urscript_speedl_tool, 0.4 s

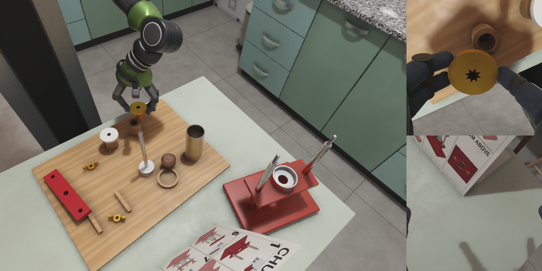R -302 468 -40, 62 77 -15, 3 -22 -98, 126, tips 0 -75 146, 12 74 147, -12 74 147. L -144 577 514, -3 100 -7, -99 -4 -11, 42, tips 0 30 145, 12 -28 146, -12 -30 146. Base. Camera 677, 6 80 59, 100 -8 0

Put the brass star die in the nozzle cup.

speedl(in_tool([0.000, 0.000, 0.000, 0.00, 0.00, 0.00]), a=5) # right
rq_move(0) # right
set_thumb([0.000, 0.000, 0.000]) # right
set_index([0.000, 0.000, 0.000]) # right
set_middle([0.000, 0.000, 0.000]) # right
speedl(in_tool([0.081, -0.076, -0.181, 0.05, -0.05, -0.68]), a=5) # left
rq_move(201) # left
set_thumb([0.000, 0.000, 0.000]) # left
set_index([0.000, 0.000, 0.000]) # left
set_middle([0.000, 0.000, 0.000]) # left
set_base([0.000, 0.000, 0.000])
